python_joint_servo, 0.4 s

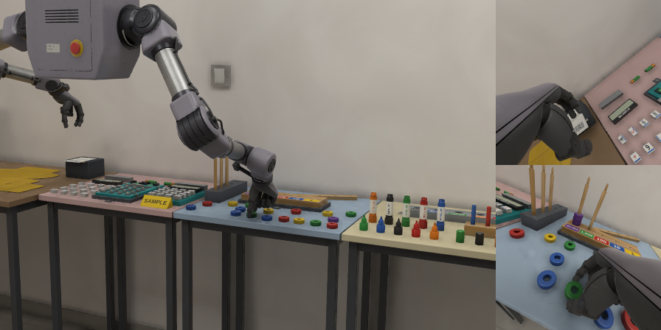R joints -24 36 101 51 -40 -1, 337 -389 15, -6 29 -96, 100 6 -4, 17, tips 15 24 125, 22 69 127, 5 44 75, -11 40 66, -27 38 59. L joints -25 76 120 40 -45 43, 439 462 243, 0 0 -100, -100 0 0, 48, tips 15 -15 124, 23 -78 125, 5 -78 125, -11 -40 66, -27 -38 59. Torso joints 531. Base. Camera -1507 -1339 526, 87 46 -17, 47 -88 1
right.servo_j([-0.427, 0.621, 1.765, 0.896, -0.696, -0.017])
right.gripper.move(0.017)
right.move_thumb(0.015, 0.024, 0.125)
right.move_index(0.022, 0.069, 0.127)
right.move_middle(0.005, 0.044, 0.075)
right.move_ring(-0.011, 0.040, 0.066)
right.move_little(-0.027, 0.038, 0.059)
left.servo_j([-0.442, 1.326, 2.095, 0.699, -0.779, 0.757])
left.gripper.move(0.048)
left.move_thumb(0.015, -0.015, 0.124)
left.move_index(0.023, -0.078, 0.125)
left.move_middle(0.005, -0.078, 0.125)
left.move_ring(-0.011, -0.040, 0.066)
left.move_little(-0.027, -0.038, 0.059)
torso.move(0.531)
base.move(0.000, 0.000, 0.000)

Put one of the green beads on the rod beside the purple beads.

right.servo_j([-0.422, 0.702, 1.891, 0.850, -0.768, 0.149])
right.gripper.move(0.002)
right.move_thumb(0.016, 0.033, 0.123)
right.move_index(0.022, 0.060, 0.124)
right.move_middle(0.005, 0.044, 0.070)
right.move_ring(-0.011, 0.040, 0.062)
right.move_little(-0.027, 0.038, 0.056)
left.servo_j([-0.440, 1.325, 2.095, 0.700, -0.781, 0.755])
